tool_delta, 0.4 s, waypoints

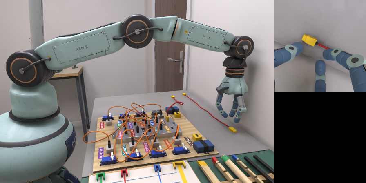R 343 313 629, 0 100 -3, -13 3 99, 28, tips 0 -39 147, 12 7 147, -11 7 147. Base. Camera 367, -1 31 95, 100 4 0

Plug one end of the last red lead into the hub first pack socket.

R503496528501500493499t500500500i499501500m499500500 B500500500
